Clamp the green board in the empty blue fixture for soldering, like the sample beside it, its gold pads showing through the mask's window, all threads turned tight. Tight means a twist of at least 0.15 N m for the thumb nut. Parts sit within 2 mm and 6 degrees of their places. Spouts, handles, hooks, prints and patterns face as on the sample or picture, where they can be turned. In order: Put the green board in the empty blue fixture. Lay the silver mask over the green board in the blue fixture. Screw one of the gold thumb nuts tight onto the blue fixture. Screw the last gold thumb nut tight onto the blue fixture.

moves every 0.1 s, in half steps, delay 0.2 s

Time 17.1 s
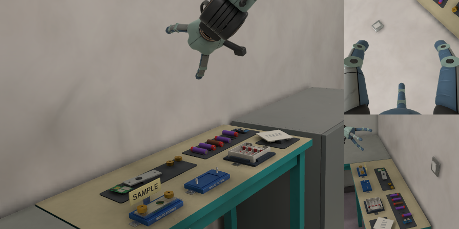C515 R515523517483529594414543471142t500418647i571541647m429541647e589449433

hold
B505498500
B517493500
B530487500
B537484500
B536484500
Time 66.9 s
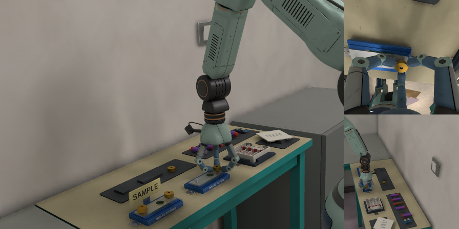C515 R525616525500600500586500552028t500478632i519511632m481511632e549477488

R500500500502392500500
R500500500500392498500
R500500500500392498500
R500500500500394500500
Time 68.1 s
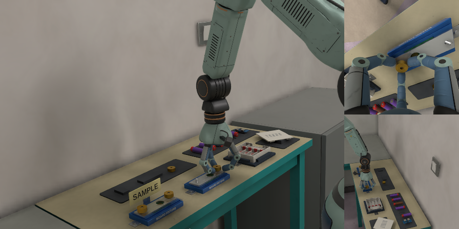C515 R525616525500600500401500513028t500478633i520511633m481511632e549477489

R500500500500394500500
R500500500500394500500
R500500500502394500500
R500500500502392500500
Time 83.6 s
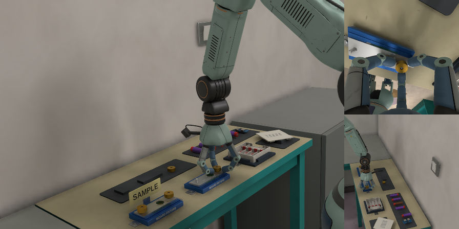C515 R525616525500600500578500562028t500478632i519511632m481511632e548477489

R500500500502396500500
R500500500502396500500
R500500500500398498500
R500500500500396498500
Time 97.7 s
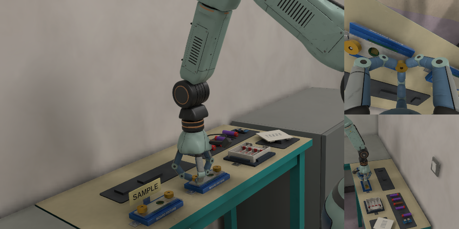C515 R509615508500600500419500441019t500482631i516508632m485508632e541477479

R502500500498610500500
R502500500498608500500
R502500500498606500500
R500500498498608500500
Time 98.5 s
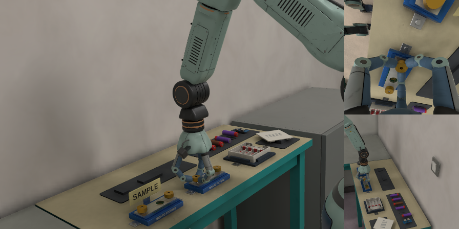C515 R509615508500600500447500585019t500482631i515508632m485508632e541477479

R500500498498608500500
R500500498498608500500
R498500500500606500500
R498500500500608500500
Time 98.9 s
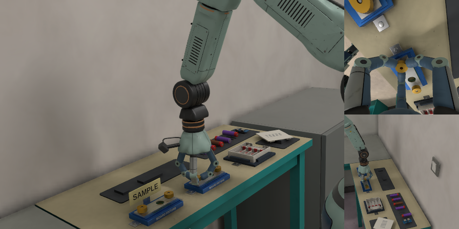C515 R509615508500600499526501597019t500482631i515508632m485508632e541477479

R498500500500608500500
R498500500500608500500
R498500500500606500500
R498500500500608500500i494497497m505495497
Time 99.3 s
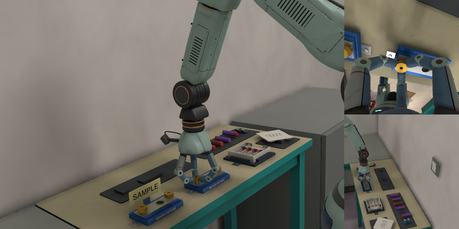C515 R509615508500600500589500546019t500482631i515508632m485508632e541477479

R498500500500606500500
R498500500500590500500
R498500500500568500500
R499500502500540500500
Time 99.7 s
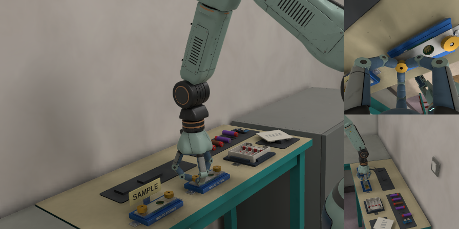C515 R509615508500600500595500469019t500482631i515509632m485508632e541477479

hold
hold
R498500500500494500500t500502499i496497498m504497498
R498500500500486500500t500501499i499499499m502499499
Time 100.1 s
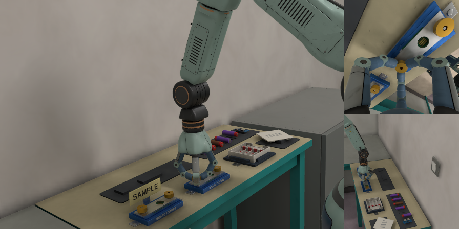C515 R509615508500600500585500447019t500482631i515509632m485508632e541477479

R499500502500460500500t500499500i501500500m499501500
R499502502500432500500t500497500i503501500m497502500
R500502500500412500500t500497500i503501500
R500500500500400500500
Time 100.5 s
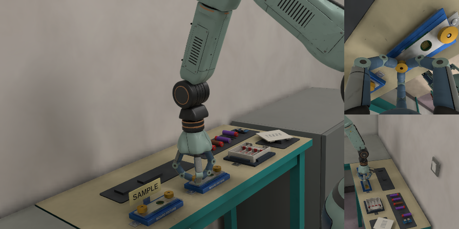C515 R509615508500600500591500460020t500482631i515510632m484508632e541477479

R500500500502394500500m498501500
R500500500502392501500i501501500m499501500
R500500500500394500500t500499501
R500500500500392500500m500501500
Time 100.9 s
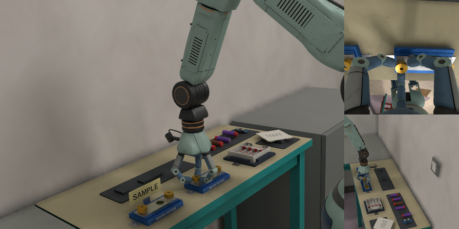C515 R509616508500600500591500541026t500479631i518511632m481510632e541477479

R500500500500394500500
R500498500500394500500
R500500500500392500500
R500500500502394500500
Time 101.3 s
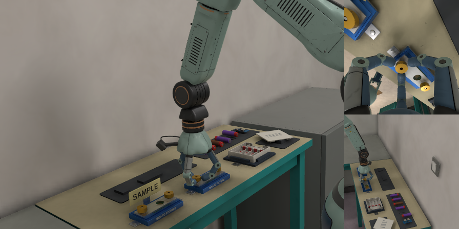C515 R509615508500600500542500591028t500478632i519511632m481511632e541477479

R500500500502392500500
R500500500500394500500
R500500500500394500500
R500500500502394500500
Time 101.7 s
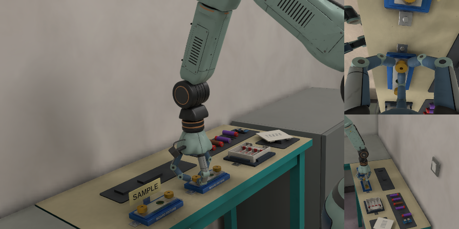C515 R509615508500600500453500588028t500478632i519511632m481511632e541477479

R500500500502392500500
R500500500500394500500
R500500500500394500500
R500500500502394500500
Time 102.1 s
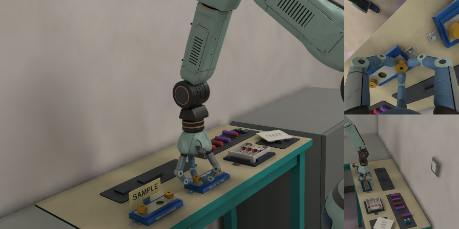C515 R509615508500600500404500526028t500478632i519511632m481511632e541477479

R500500500502394500500
R500500500502394500500
R500500500502392500500
R500500500500392498500
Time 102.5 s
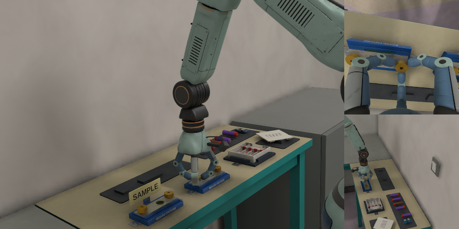C515 R509615508499600500414500448028t500478632i519511632m481511632e541477479

R500500500500392498500
R500500500502394500500
R500500500502392501500
R500500500500396500500
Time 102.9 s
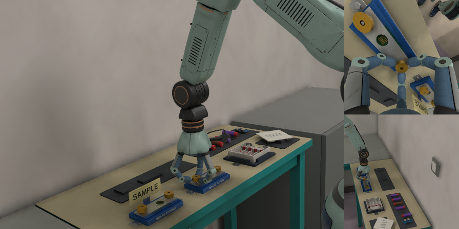C515 R509615508500600500479500402028t500478632i519511632m481511632e541477479

R500500500500410500500
R500500500500430500500
R502498500500462500500
hold
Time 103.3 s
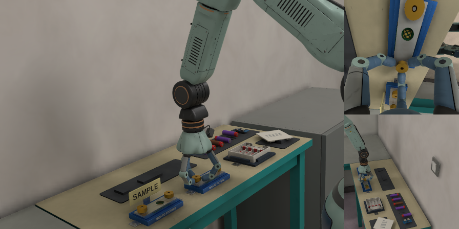C515 R509615508500600500549500413028t500478632i519511632m481511632e541477479

R500500500
hold
Rt500505500i496497500m504498500
R500500500500506500500
R500500500500516500500t500505500
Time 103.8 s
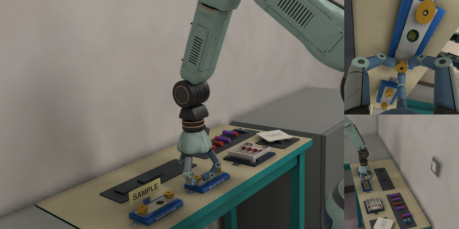C515 R509615508500600500558500419028t500478632i519511632m481511632e541477479

R500500500500540500500t500499500i499500500m501500500
R500500500500566500500t500501499i497498498m502498498
R500500500500588500500t500502498i495498497m504497497
R498500500500600500500t500503498
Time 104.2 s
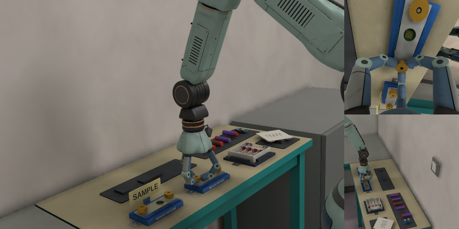C515 R509615508500600500545500410021t500482633i517509633m484510632e541477479

R498500500498608500500t500503498i494498497m505497497
R500500500498606500500t500503498i494497496m505496497
R500500500500608500500
R498500500500606500500
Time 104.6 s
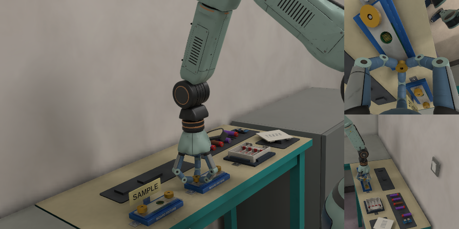C515 R509615508500600500474500404020t500482632i516508632m485509632e541477479

R498500500498606500500
R500500502498606500500
R500500502500606500500m504497497
R500500500500608500500
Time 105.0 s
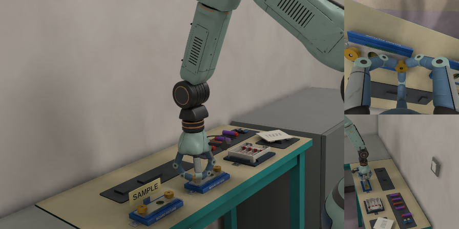C515 R509615508500600500411500454019t500482632i516508632m485509631e541477479

R500498500498608500500
R500500500498608500500
R500500500498606500500i494499497
R500498500498606500500
